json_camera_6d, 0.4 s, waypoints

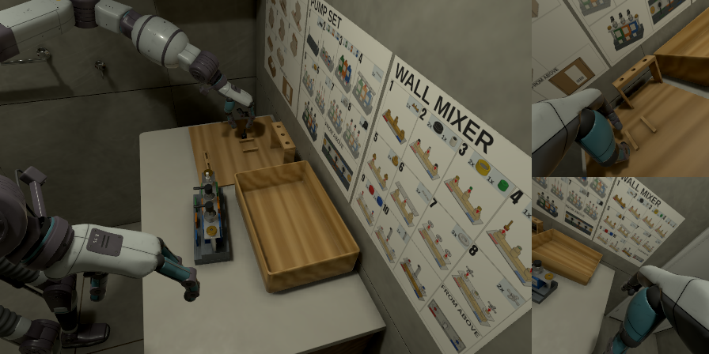R -195 178 534, -2 72 69, 99 -7 10, 119, tips 21 -14 152, 30 130 154, 6 130 154. L -95 -203 1281, -1 73 68, -100 4 -5, 18, tips 21 -31 153, 23 -85 155, 8 -55 93. Camera 1711, 2 -72 -69
{"right": {"position": [-0.195, 0.178, 0.534], "rotation": [-0.115, -0.688, 0.716, 0.993, -0.067, 0.095], "gripper": 0.119, "thumb": [0.021, -0.014, 0.152], "index": [0.030, 0.130, 0.154], "middle": [0.006, 0.130, 0.154]}, "left": {"position": [-0.095, -0.203, 1.281], "rotation": [0.059, 0.678, -0.733, -0.998, 0.036, -0.048], "gripper": 0.018, "thumb": [0.021, -0.031, 0.153], "index": [0.023, -0.085, 0.155], "middle": [0.008, -0.055, 0.093]}}

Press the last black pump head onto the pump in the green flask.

{"right": {"position": [-0.195, 0.178, 0.534], "rotation": [-0.115, -0.688, 0.717, 0.993, -0.067, 0.095], "gripper": 0.119, "thumb": [0.021, -0.014, 0.152], "index": [0.030, 0.130, 0.154], "middle": [0.006, 0.130, 0.155]}, "left": {"position": [-0.089, -0.201, 1.324], "rotation": [-0.065, 0.669, -0.740, -0.998, -0.051, 0.042], "gripper": 0.018, "thumb": [0.021, -0.031, 0.153], "index": [0.023, -0.085, 0.155], "middle": [0.008, -0.055, 0.093]}}
